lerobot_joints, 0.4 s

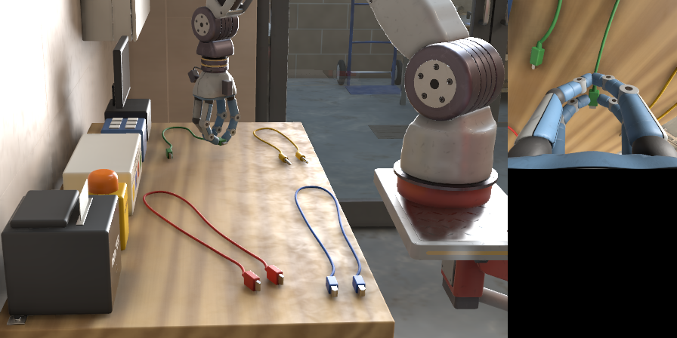R joints 45 40 101 0 38 95, 700 -403 44, 1 -1 -100, -76 -65 0, 0, tips 18 -4 147, 18 4 146, -18 14 145, -18 -12 144. Torso joints 387. Base. Camera 651 1255 536, -2 -95 -32, -100 2 1
{"j1.pos": 44.6, "j2.pos": 40.5, "j3.pos": 100.8, "j4.pos": 0.0, "j5.pos": 38.2, "j6.pos": 95.2, "grip.pos": 0, "thumb_x.pos": 17.9, "thumb_y.pos": -4.3, "thumb_z.pos": 147.2, "index_x.pos": 18.4, "index_y.pos": 4.1, "index_z.pos": 146.4, "middle_x.pos": -18.4, "middle_y.pos": 14.3, "middle_z.pos": 145.1, "ring_x.pos": -18.4, "ring_y.pos": -11.7, "ring_z.pos": 144.4, "t1.pos": 387.0, "forward.pos": 0.0, "left.pos": 0.0, "turn_left.pos": 0.0}

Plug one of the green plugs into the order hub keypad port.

{"j1.pos": 44.6, "j2.pos": 38.9, "j3.pos": 100.5, "j4.pos": 0.1, "j5.pos": 40.1, "j6.pos": 95.2, "grip.pos": 0, "thumb_x.pos": 18.3, "thumb_y.pos": 19.6, "thumb_z.pos": 130.7, "index_x.pos": 18.4, "index_y.pos": -26.8, "index_z.pos": 123.4, "middle_x.pos": -18.4, "middle_y.pos": -16.7, "middle_z.pos": 128.1, "ring_x.pos": -18.4, "ring_y.pos": 17.8, "ring_z.pos": 128.0, "t1.pos": 387.0, "forward.pos": 0.2, "left.pos": 0.0, "turn_left.pos": 0.0}
